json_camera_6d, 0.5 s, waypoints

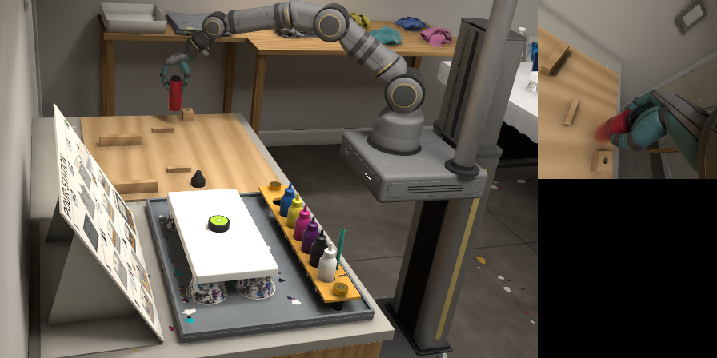R -266 -264 1835, -10 89 45, -97 -18 14, 31, tips 13 16 105, 18 60 106, 3 59 105. Base. Camera 741, 10 -89 -45
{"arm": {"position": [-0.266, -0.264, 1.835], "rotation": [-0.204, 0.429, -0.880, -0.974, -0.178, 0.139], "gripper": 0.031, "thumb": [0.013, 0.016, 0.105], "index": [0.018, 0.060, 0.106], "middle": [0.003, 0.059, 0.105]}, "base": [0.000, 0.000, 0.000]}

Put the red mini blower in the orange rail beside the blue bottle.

{"arm": {"position": [-0.183, -0.186, 1.654], "rotation": [0.180, 0.465, -0.867, -0.979, -0.001, -0.204], "gripper": 0.016, "thumb": [0.014, 0.037, 0.100], "index": [0.018, 0.046, 0.102], "middle": [0.003, 0.052, 0.103]}, "base": [0.000, 0.000, 0.000]}
